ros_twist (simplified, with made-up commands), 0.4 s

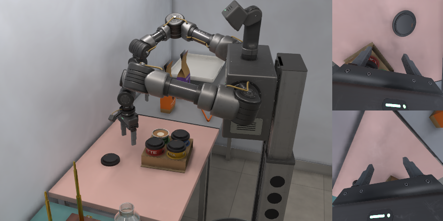R 560 -280 157, 0 0 -100, -76 -65 0, 82. L 542 29 127, 0 0 -100, 65 -76 0, 85. Base. Camera 162 1472 1058, 13 -87 -47, -99 -15 1

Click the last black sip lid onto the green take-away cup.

right_twist: {linear: {x: 0.000, y: 0.000, z: 0.000}, angular: {x: 0.00, y: 0.00, z: 0.00}}
right_gripper: {position: 0.082}
left_twist: {linear: {x: 0.166, y: 0.028, z: -0.124}, angular: {x: 0.00, y: 0.00, z: 0.00}}
left_gripper: {position: 0.085}
cmd_vel: {linear: {x: 0.000, y: 0.000}, angular: {z: 0.000}}
